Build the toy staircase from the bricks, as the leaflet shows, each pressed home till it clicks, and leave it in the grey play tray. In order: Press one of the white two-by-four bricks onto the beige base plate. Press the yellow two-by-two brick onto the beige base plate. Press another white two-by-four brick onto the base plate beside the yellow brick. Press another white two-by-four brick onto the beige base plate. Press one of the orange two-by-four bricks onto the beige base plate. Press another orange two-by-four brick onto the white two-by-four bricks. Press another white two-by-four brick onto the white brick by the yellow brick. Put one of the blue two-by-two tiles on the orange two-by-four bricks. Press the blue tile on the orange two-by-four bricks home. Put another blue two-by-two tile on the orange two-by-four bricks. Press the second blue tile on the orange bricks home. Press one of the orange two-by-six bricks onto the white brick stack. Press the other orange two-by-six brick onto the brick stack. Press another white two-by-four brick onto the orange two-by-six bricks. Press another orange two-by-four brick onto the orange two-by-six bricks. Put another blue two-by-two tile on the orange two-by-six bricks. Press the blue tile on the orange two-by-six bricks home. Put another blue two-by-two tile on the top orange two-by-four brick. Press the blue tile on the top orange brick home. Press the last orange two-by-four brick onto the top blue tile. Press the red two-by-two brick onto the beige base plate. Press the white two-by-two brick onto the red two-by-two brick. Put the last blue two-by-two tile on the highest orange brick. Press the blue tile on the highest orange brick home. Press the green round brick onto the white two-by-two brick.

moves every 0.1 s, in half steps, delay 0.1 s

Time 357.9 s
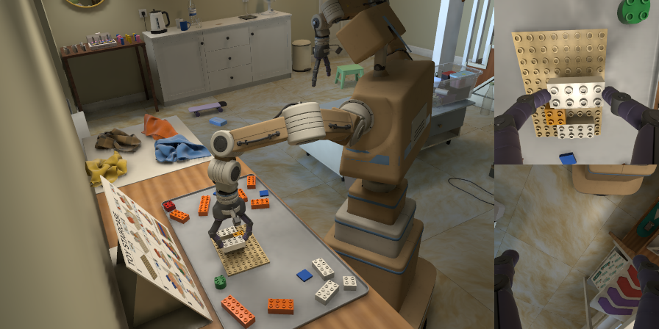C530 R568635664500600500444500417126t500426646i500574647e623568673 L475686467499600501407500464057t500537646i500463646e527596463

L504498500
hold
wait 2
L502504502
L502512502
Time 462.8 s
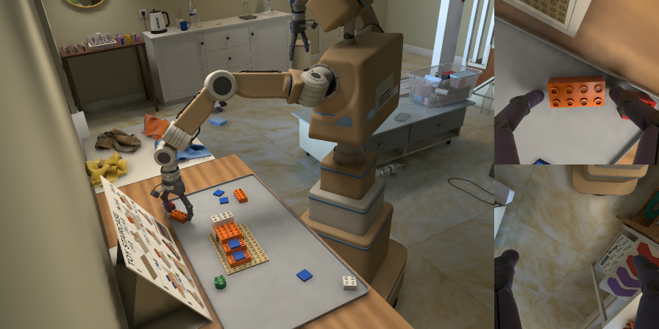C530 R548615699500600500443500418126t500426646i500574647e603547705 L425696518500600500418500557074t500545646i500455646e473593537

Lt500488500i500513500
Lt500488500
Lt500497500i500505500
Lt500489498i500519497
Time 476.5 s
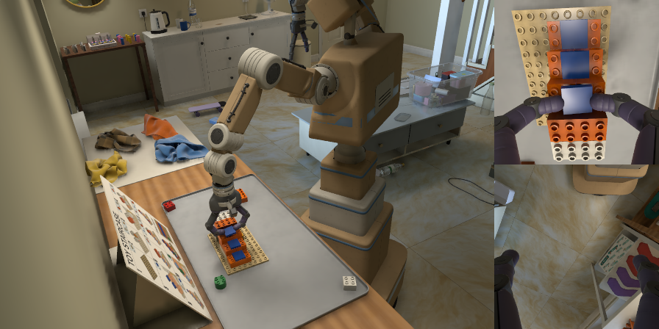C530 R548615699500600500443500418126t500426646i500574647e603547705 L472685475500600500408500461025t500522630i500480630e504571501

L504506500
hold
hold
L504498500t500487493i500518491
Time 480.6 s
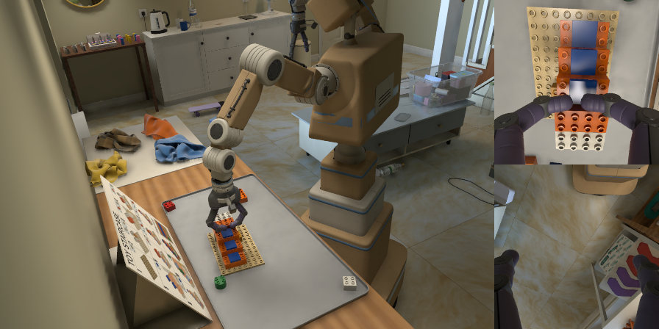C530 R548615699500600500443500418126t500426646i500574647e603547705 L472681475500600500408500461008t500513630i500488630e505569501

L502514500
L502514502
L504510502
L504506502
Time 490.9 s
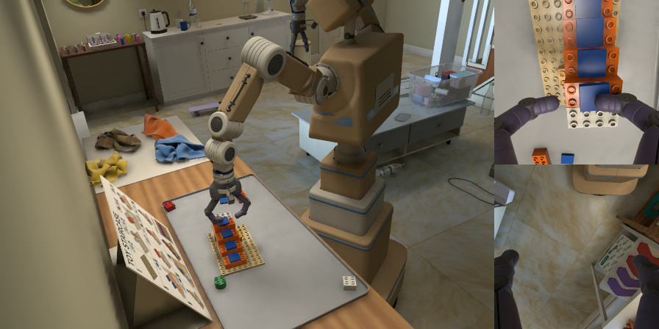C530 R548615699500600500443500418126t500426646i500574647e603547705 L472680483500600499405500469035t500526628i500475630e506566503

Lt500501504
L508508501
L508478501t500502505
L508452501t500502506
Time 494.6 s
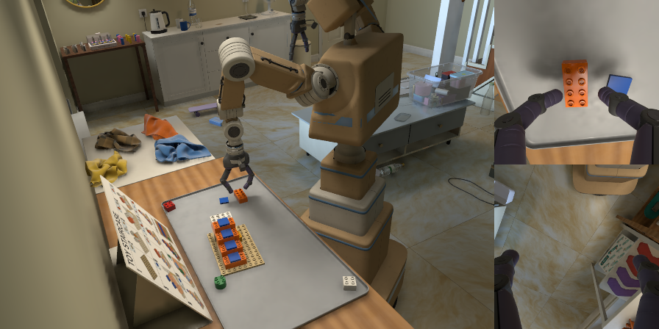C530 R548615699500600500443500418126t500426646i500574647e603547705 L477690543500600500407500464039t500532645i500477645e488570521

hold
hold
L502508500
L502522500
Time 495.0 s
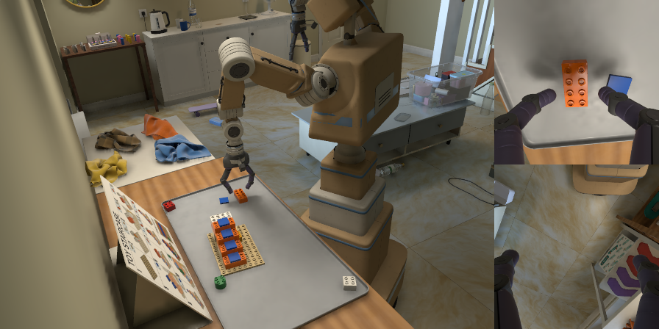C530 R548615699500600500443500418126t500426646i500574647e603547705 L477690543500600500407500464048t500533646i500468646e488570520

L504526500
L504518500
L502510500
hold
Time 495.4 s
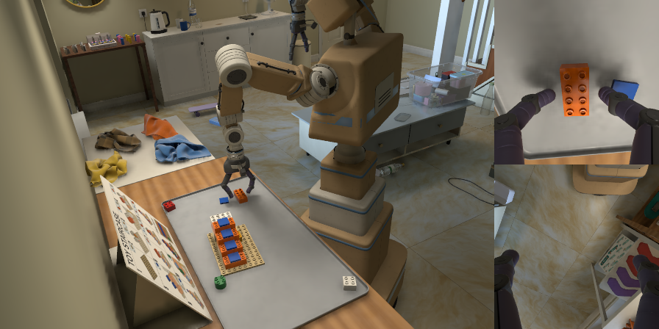C530 R548615699500600500443500418126t500426646i500574647e603547705 L477695543500600500407500464049t500533646i500468646e485574520

hold
hold
Lt500492500i500508500
Lt500488500i500512500
Lt500488500i500512500
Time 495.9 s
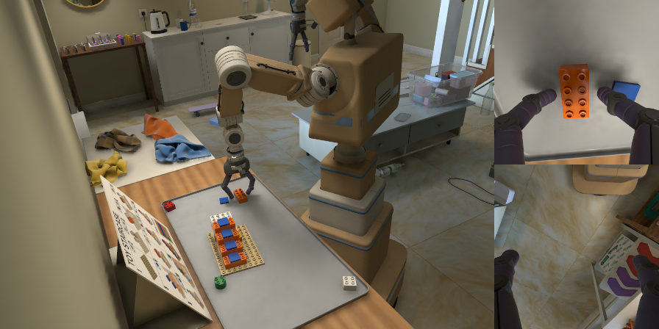C530 R548615699500600500443500418126t500426646i500574647e603547705 L477696543500600500407500464042t500529646i500471647e485575520

L504496500t500492500i500509500
Lt500493497i500512496
Lt500483492i500526488
Lt500474487i500538479
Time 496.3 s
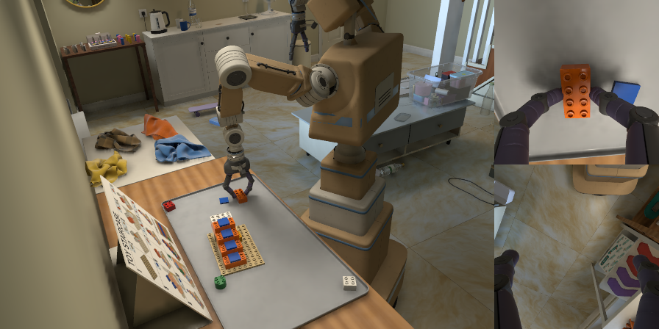C530 R548615699500600500443500418126t500426646i500574647e603547705 L477696543500600500407500464027t500522646i500478647e485575520

Lt500474488
L502492500t500473488i500537480
L502476500500498500500
L501460494500494500500
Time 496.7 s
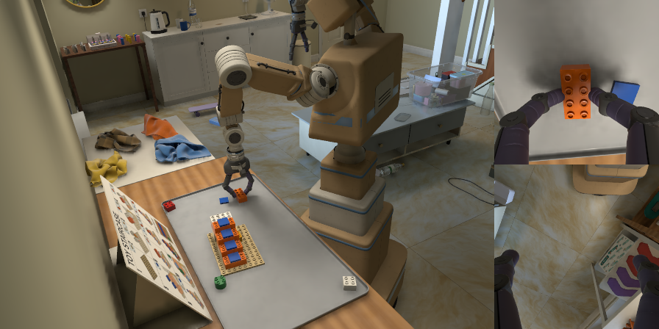C530 R548615699500600500443500418126t500426646i500574647e603547705 L477695543500600500407500464025t500521645i500479646e485575520

L498444480500482500500
L493438460500468500500e549450482
L489450445500456500500e546460478
L487464437500448500500e540476477
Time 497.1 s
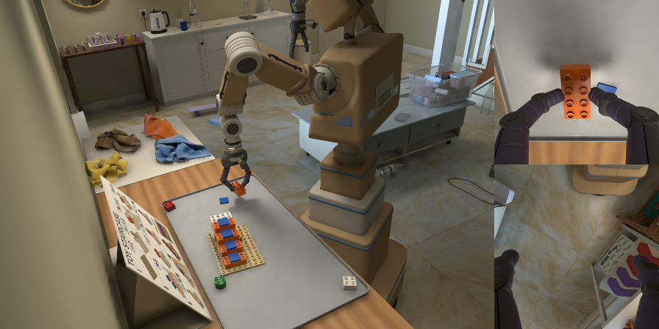C530 R548615699500600500443500418126t500426646i500574647e603547705 L476684537500600500414500449025t500521645i500479646e493566517

L486470433500444500500
L488472433498444500500
L488470431498444500500
L486470431498444500500
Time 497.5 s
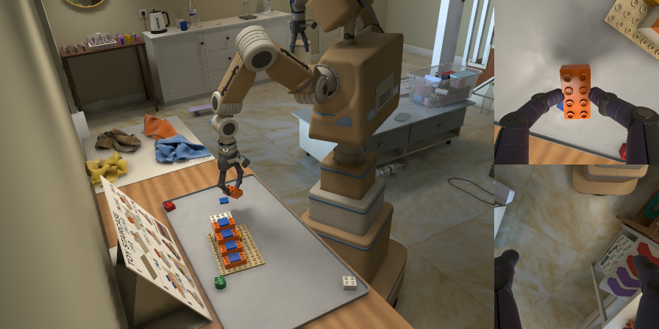C530 R548615699500600500443500418126t500426646i500574647e603548705 L472678522500600500442500418025t500521645i500479646e502561511

L486470433500444500500
L486470433500444500500
L486474433498446500500
L488478433498444500500
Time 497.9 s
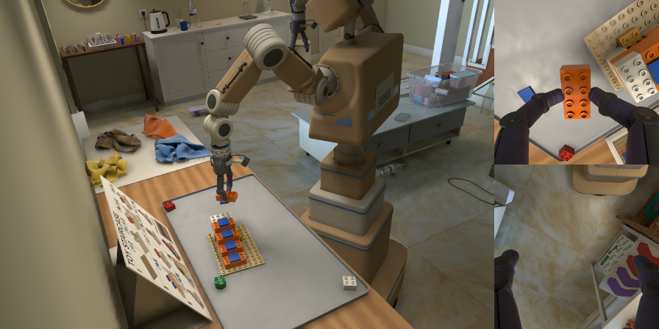C530 R548615699500600500443500418126t500426646i500574647e603548705 L469672508500600501481500402025t500521645i500479646e508560507

L489484435500446500500
L489490441500452500500
L492498451498458500500
L495504462498468500500
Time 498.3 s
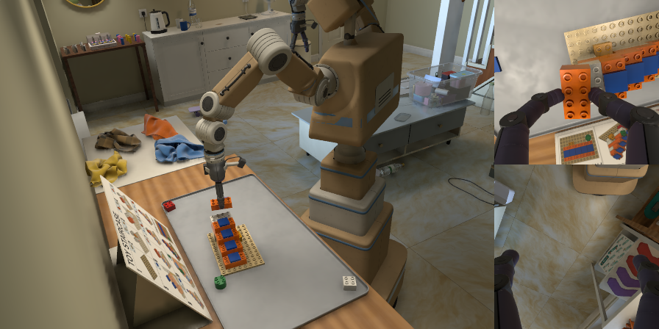C530 R548615699500600500443500418126t500426646i500574647e603548705 L466670493500600500522500403025t500521645i500479646e510563503

L496510476500480500500
L499512488
L502506498498498500500
hold
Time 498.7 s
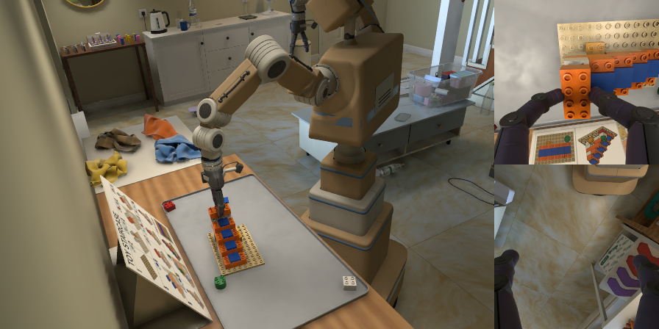C530 R548615699500600500443500418126t500426646i500574647e603548705 L465673489500600501531500405025t500521645i500479646e509566502

hold
hold
L504502500e494500502
L506506498e494502500
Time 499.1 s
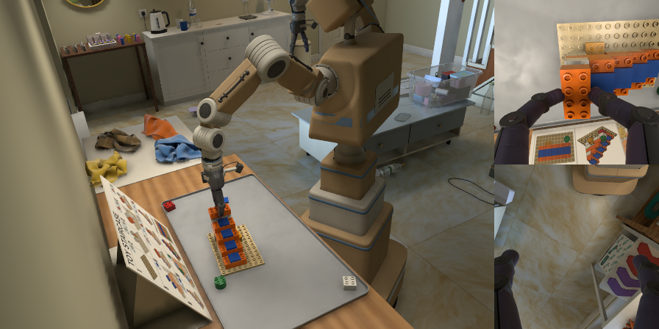C530 R548615699500600500443500418126t500426646i500574647e603548705 L465673490500600500531500405025t500521645i500479646e508566502

L506504500e496504500
L504502500
hold
L502500500
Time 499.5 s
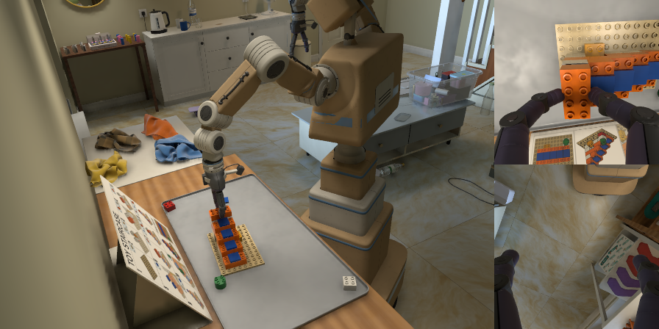C530 R548615699500600500443500418126t500426646i500574647e603548705 L465674489500600500531500405025t500521645i500479646e508566502

L502506502
L502514502
L504520502
L504524500
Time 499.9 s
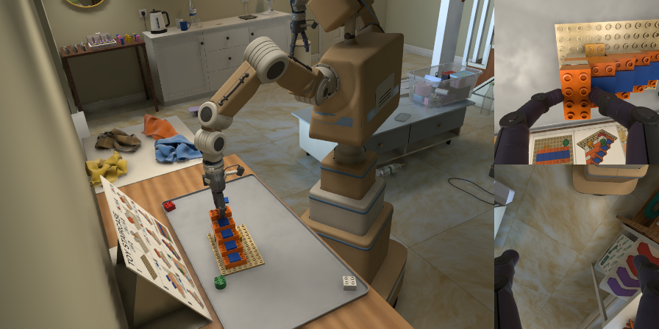C530 R548615699500600500443500418126t500426646i500574647e603547705 L465675489500600499531499405024t500521645i500480645e507567501

L502524500
L502518502
L502508502
L502500502
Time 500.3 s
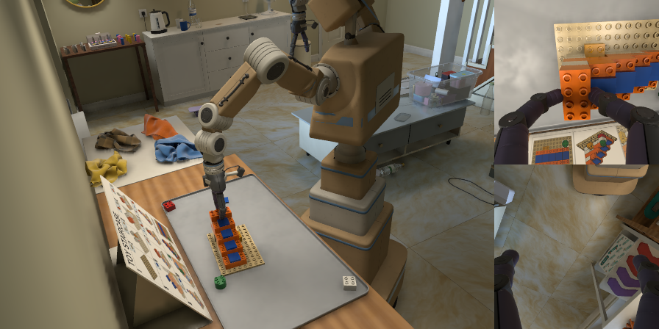C530 R548615699500600500443500418126t500426646i500574647e603548705 L465676489500600499532499405024t500520645i500479645e507567501

L502498502
hold
hold
L502504500
L502510500
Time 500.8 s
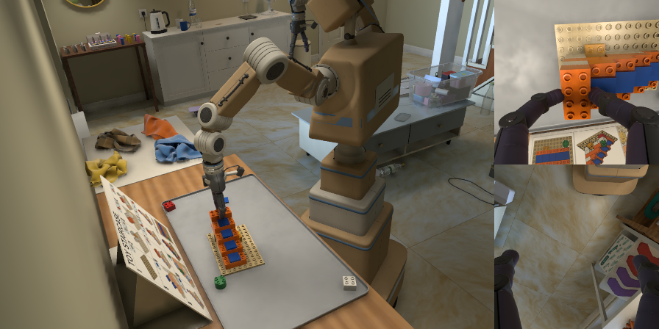C530 R548615699500600500443500418126t500426646i500574647e603548705 L465676489500600500531499405025t500521645i500479645e507567501

L502518500
L502526500
L502528500
L502524502
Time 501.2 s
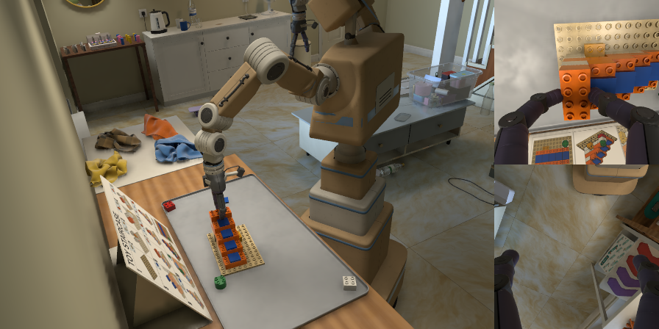C530 R549615699500600500443500418126t500426646i500574647e603547705 L465676489500600499532499405025t500520644i500479645e507568501

L502512502
L502500500
L502498500
hold
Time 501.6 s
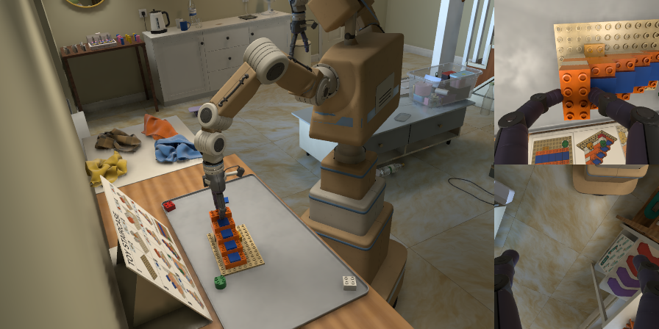C530 R548615699500600500443500418126t500426646i500574647e602548705 L465676489500600499531499405025t500520645i500479645e507567501

hold
L502498502t500480492i500530487
L502496502t500493498i500511497
L502496500t500501500i500499500
L502494500t500503500i500497500
L502486500t500504500i500496500
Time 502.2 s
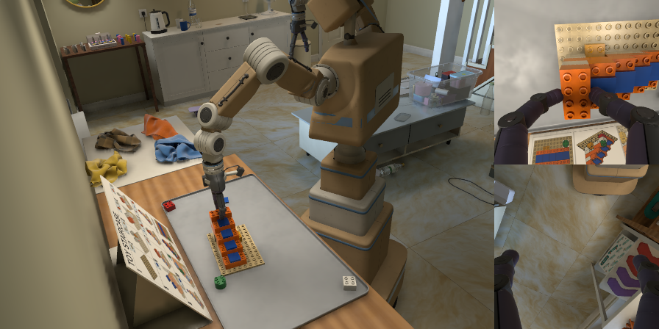C530 R548615699500600500443500418126t500426646i500574647e603548705 L465675489500600500531500405027t500522645i500478646e507567501

L504478502t500508500i500493500
L504468502t500507501i500493501
L502464502i500495501
L502470500t500502501
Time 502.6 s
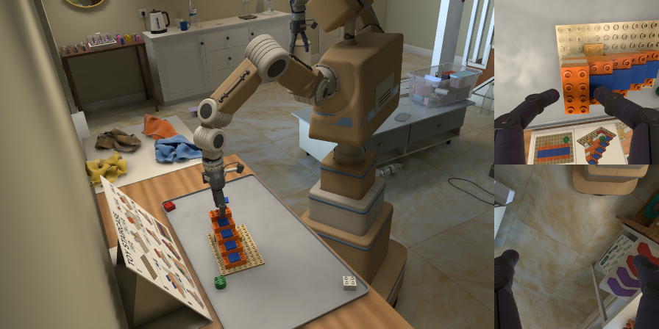C530 R548615699500600500443500418126t500426646i500574647e603548705 L465672489500600500531500405041t500529645i500471646e509565502

L502480500t500501500
hold
hold
hold
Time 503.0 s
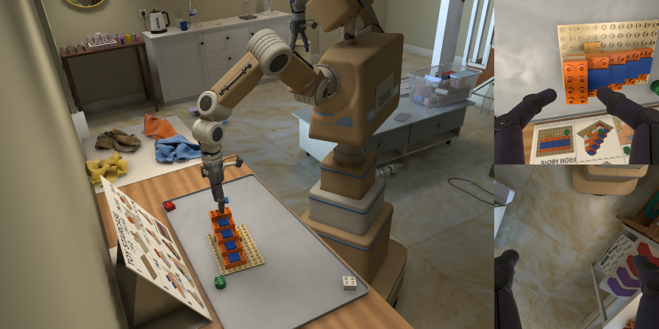C530 R548615699500600500443500418126t500426646i500574647e603548705 L465668489500600500531500405045t500531646i500469647e510562503

hold
B501499499
B507496489
B517491474
B526487461
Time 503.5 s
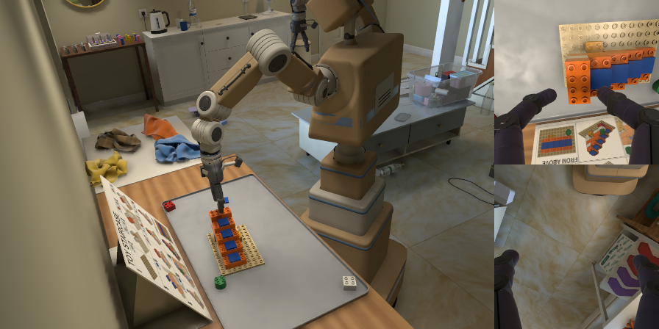C530 R549614700500600500442500419126t500426646i500574647e604548706 L464668491500600500530500405045t500531646i500469647e508562505

B528485457
L502496502500500500500 B525487462
B515493478
hold
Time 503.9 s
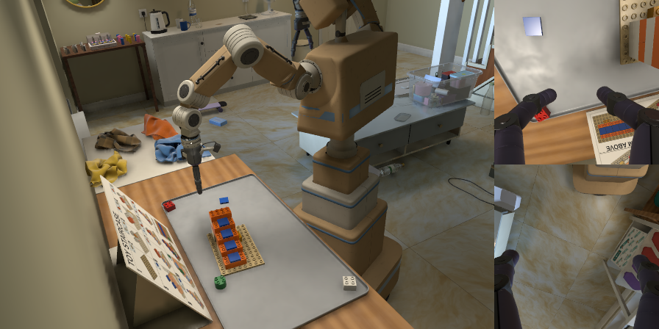C530 R554615717500600499433500426126t500426646i500574647e610548715 L445667519501600499519499402045t500531646i500469647e492562526

hold
L502498498
hold
hold
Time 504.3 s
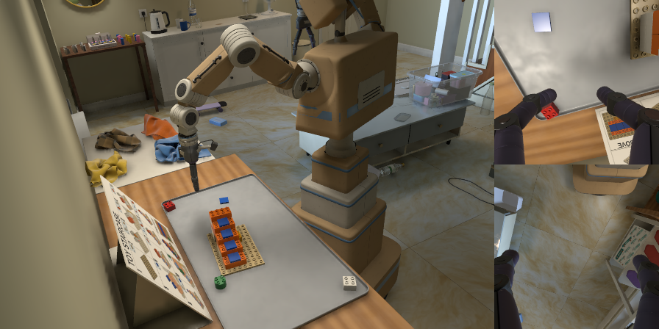C530 R555614717500600500432500427126t500426646i500574647e610548716 L444668521500600500518500402045t500531646i500469647e490562529

hold
hold
hold
hold
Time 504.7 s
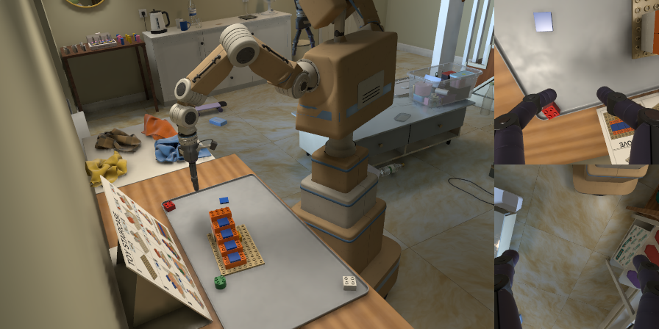C530 R555615717500600500432500427126t500426646i500574647e610548716 L444668522500600500518500402045t500531646i500469647e490562529

L500498502t500499500i500501500
L490506505500494500500t500498500i500504499
L473516512500486500500t500494499i500510498
L446534521500474500500t500498500i500504500
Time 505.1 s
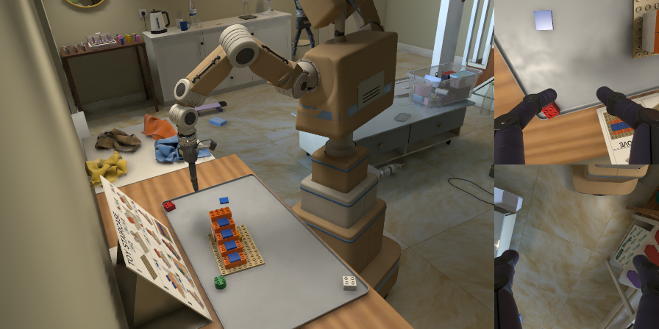C530 R555615717500600500432500427126t500426646i500574647e610548716 L443668522500600500519500402044t500530646i500470647e489563529

L424548530500464502500t500501501i500498501
L415556535500460502500t500502501
L417556535498460502500
L428550530498464502500
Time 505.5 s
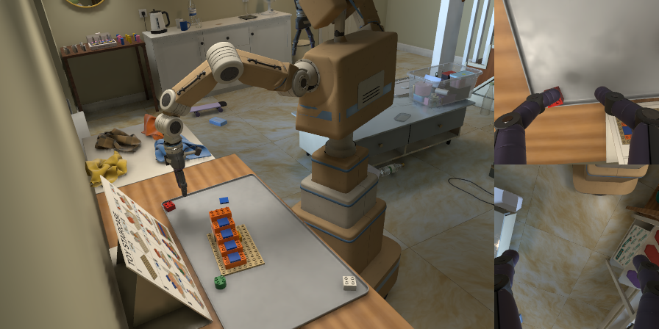C530 R555615717500600500432500427126t500426646i500574647e610548716 L428678528501600500541500409040t500529646i500472647e476576532

L444544523500470502500
L465532515500480502500
L481522510500490504500
L492508505500496504500
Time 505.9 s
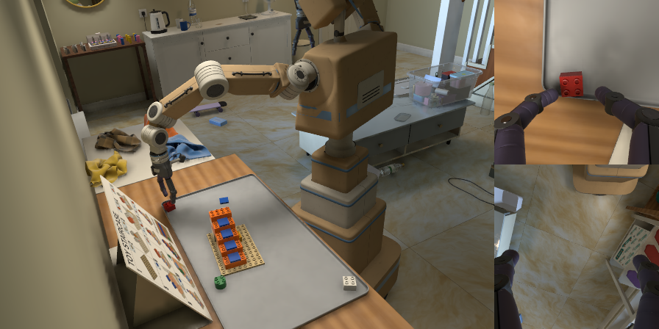C530 R555615717500600500432500427126t500426646i500574647e611548716 L415688533502600500560499420041t500529646i500471647e466590541

hold
hold
L504512500
L506526500
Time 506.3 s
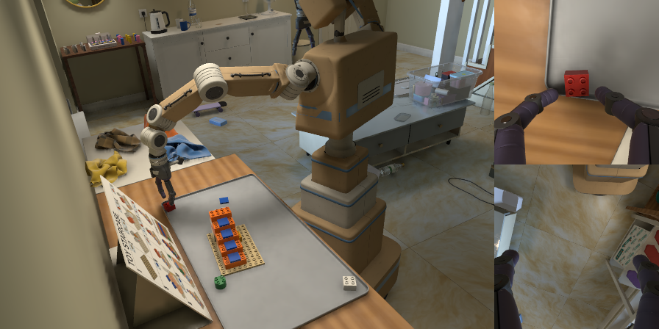C530 R555615717500600500432500427126t500426646i500574647e611548716 L414690533500600500562500422041t500529646i500471647e465591541

L504526500
L504516500
hold
L504498500
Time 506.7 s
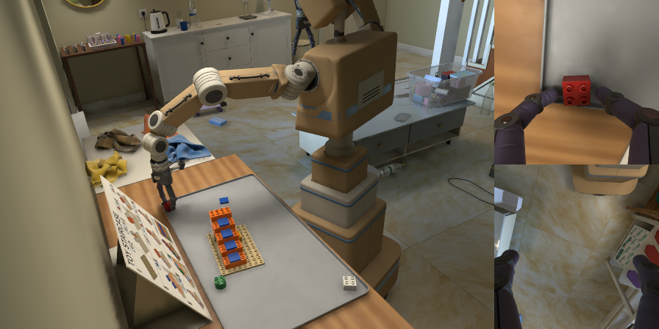C530 R555615717500600500432500427126t500426646i500574647e611548716 L414696533500600500562500421041t500529646i500471647e464595542

hold
hold
Lt500493500i500506500
Lt500487500i500512500
Li500512500
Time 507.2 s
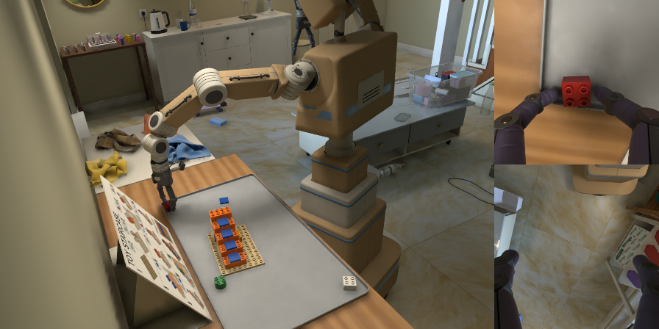C530 R555615717500600500432500427126t500426646i500574647e611548716 L414696533500600500562500421039t500528646i500472647e464595541

Lt500493498i500511497
Lt500484493i500525489
Lt500476487i500537480
L504492500t500476488i500535482
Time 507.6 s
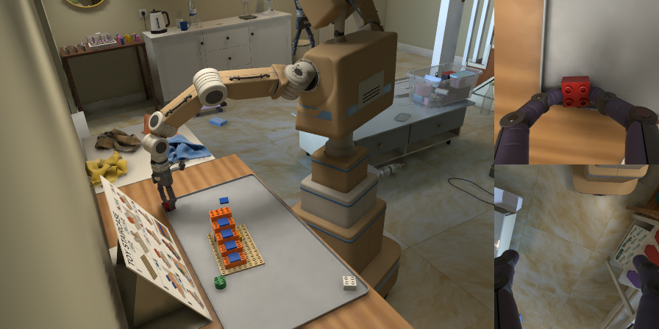C530 R555615717500600500432500427126t500426646i500574647e611548716 L414696533500600500562500421026t500521646i500479647e464595541

L504478500t500474487i500537480
L510460495500502500500
L526438478500504500500i500538479
L547426458500506500500e541442458
